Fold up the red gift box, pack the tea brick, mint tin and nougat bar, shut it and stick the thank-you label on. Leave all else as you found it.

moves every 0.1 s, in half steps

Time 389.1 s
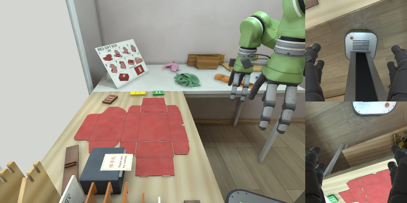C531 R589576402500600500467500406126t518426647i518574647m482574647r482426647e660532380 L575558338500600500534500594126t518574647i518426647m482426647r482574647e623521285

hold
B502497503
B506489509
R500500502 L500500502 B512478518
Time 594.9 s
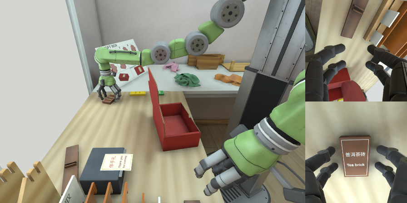C531 R433615456501600500595499468076t518454646i518546646m482546646r482454647e510546449 L533582303458590510415465461040t518528647i518472647m482472647r482528646e607567341

hold
hold
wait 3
R504496499
hold
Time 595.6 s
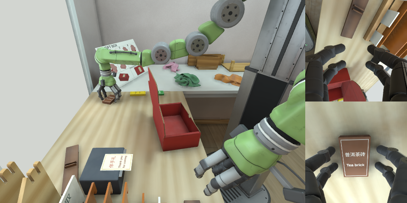C531 R433615456500600500595500468076t518454646i518546646m482546646r482454647e510546449 L533582303458590510415465461040t518528647i518472647m482472647r482528646e607567341

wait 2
R502498500t500503500i500497500m500497500r500503500
Rt500505500i500494500m500495500r500505500
Rt500505500m500495500
Rt500505500i500495500m500495500r500505500
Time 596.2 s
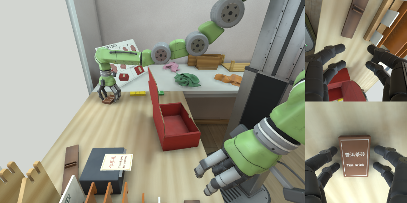C531 R433615456500600500595500469066t518459647i518541646m482542646r482458647e510546449 L533582303458590510415465461040t518528647i518472647m482472647r482528646e607567341

Rt500505500i500495500m500495500r500505500
Rt500505500i500495500m500495500r500505500
Rt500505500i500495500m500495500r500505500
Rt500505500i500495500m500495500r500505500
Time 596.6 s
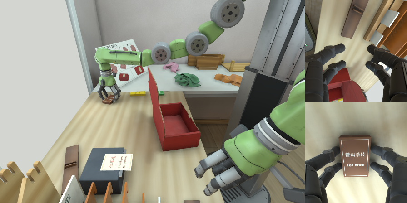C531 R433615456500600500595500469055t518465647i518535646m482536646r482464647e510546449 L533582303458590510415465461040t518528647i518472647m482472647r482528646e607567341

Rt500505500i500495500m500495500r500505500
Rt501500500i500500501m500495500r500505500
Rt500501500i500499500m500499500r500502500
Rt500505499i500493499m500494499r500507499
Rt500509498i500487497m500489498r500512497
Rt500510498i500485497m500486497r500514497
hold
R502490500
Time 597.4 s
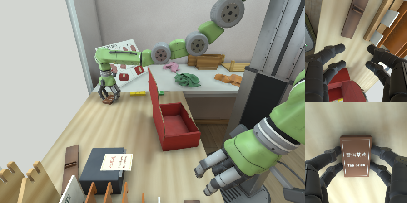C531 R433615456500600500595500469050t518467646i518534646m482533646r482467646e510546449 L533582303458590510415465461040t518528647i518472647m482472647r482528646e607567341

R504480499
R505460497500502502500
R507438495500506500500
R516420489500514500500
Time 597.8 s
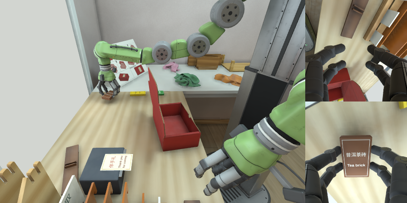C531 R434605455500600500594500465050t518467646i518533646m482533646r482467646e511545449 L533582303459590510415465461040t518528647i518472647m482472647r482528646e607567341

R530414479500526500500
R549424464500544498500
R565442450500562498500
R577460442500574498500
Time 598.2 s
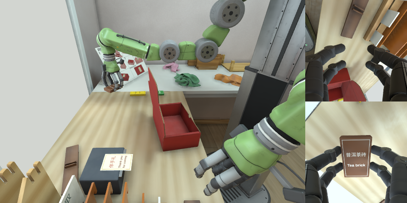C531 R445591447499600500575501434050t518467646i518533646m482533646r482467646e519543446 L533582303459590510415465461040t518528647i518472647m482472647r482528646e607567341

R580472439498576498500
R563482450498562498500
R544490467498542498500
R523496484498522498500
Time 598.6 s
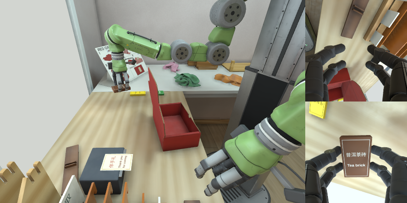C531 R456587438499600500545501411050t518467646i518533646m482533646r482467646e532542441 L533582303458590510415465461040t518528647i518472647m482472647r482528646e607567341

hold
R502498500500502498500
R502498500
hold
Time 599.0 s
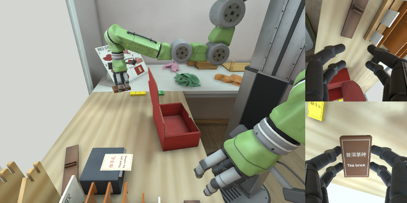C531 R457587438500600500542500409050t518467646i518533646m482533646r482467646e532542441 L533582303459590510415465461040t518528647i518472647m482472647r482528646e607567341

B499501499
B493504492
B480511479
B467519465
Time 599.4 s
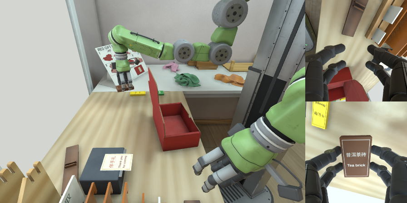C531 R463589444501600500538500407050t518467646i518533646m482533646r482467646e537542443 L533583307460591512413466464040t518528647i518472647m482472647r482528646e609567341

B458526454
B453529448
B452529448
B458526454
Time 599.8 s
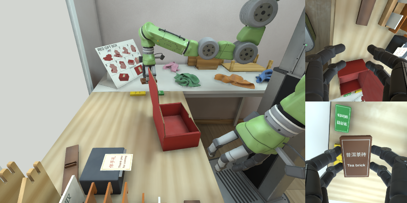C531 R496586463499600500524500403050t518467646i518533646m482533646r482467646e566542451 L545582317461590518409465478040t518528647i518472647m482472647r482528646e622567340

B468520464
B480512477
hold
hold
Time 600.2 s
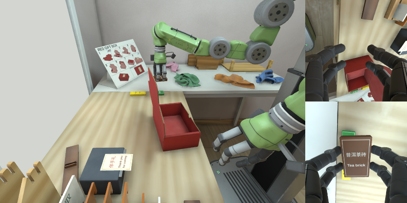C531 R508587469499600500518500402050t518467646i518533646m482533646r482467646e581542454 L548582320462590520408465483040t518528647i518472647m482472647r482528646e628567338

hold
hold
hold
hold
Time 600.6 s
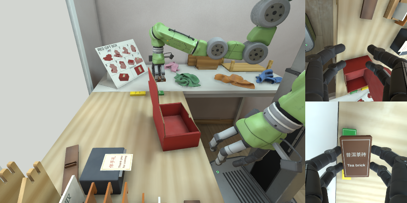C531 R506588469500600500518500402050t518467646i518533646m482533646r482467646e580542454 L547582320462591520408465483040t518528647i518472647m482472647r482528646e628567339

hold
hold
hold
hold
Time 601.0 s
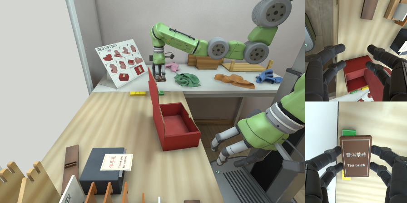C531 R506587469500600500518500402050t518467646i518533646m482533646r482467646e580542454 L547582320462590520408465483040t518528647i518472647m482472647r482528646e628567338

R507496483
R515494460
R522494433
R528496409
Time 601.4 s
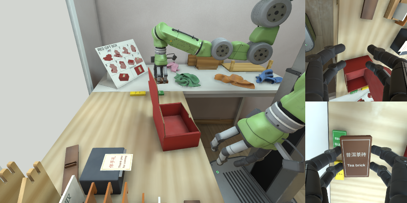C531 R510587459500600501518501402050t518467646i518533646m482533646r482467646e583542450 L547582320462590520408465483040t518528647i518472647m482472647r482528646e628567339

R530496396
R531496392
R531496390
R531496390
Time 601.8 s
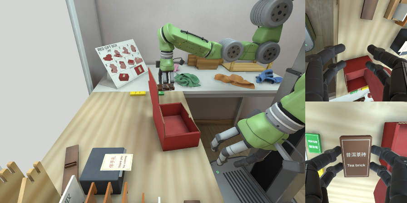C531 R516586435499600501518501402050t518467646i518533646m482533646r482467646e590541442 L547582320462590520408465483040t518528647i518472647m482472647r482528646e628567339

R529498389
R527500389
R525502389
R523506390
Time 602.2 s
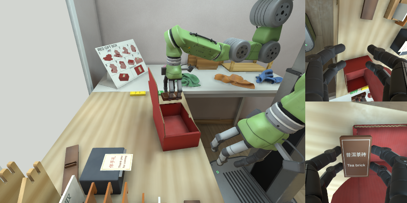C531 R521587411500600501518501402050t518467646i518533646m482533646r482467646e593540435 L547582320462590520408465483040t518528647i518472647m482472647r482528646e628567339

R515514403
R506526420
R495546448
R488566476
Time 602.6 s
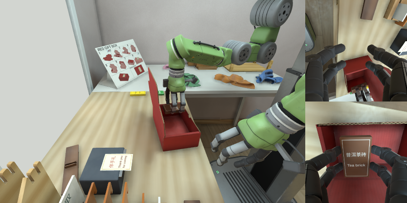C531 R522595396500600501518501402050t518467646i518533646m482533646r482467646e591541428 L547582320462590520408465483040t518528647i518472647m482472647r482528646e628567339

R489580494
R496582501
R499568504
R501554504
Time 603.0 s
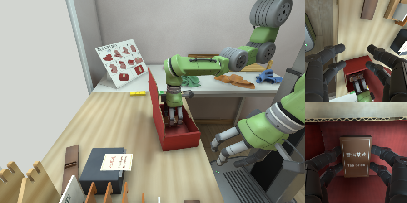C531 R520611395500600500518500402050t518467646i518533646m482533646r482467646e590549427 L547582320462590520408465483040t518528647i518472647m482472647r482528646e628567339

R499534504
R502518502
hold
R502502502
